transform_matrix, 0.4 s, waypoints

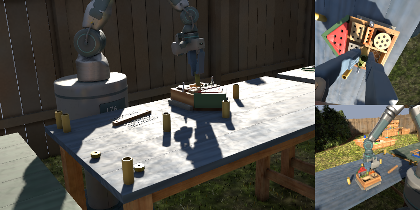R 416 278 896, 13 -3 -99, -97 21 -13, 19. Base. Camera 1367 -916 1191, -68 68 -28, 71 70 -5
matrix: -0.211 -0.969 0.131 0.416 -0.978 0.209 -0.028 0.278 0.000 -0.134 -0.991 0.896; gripper: 0.019
base: 0.000 0.000 0.000

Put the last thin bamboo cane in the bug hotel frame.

matrix: -0.210 -0.969 0.131 0.416 -0.978 0.208 -0.029 0.278 0.001 -0.134 -0.991 0.893; gripper: 0.000
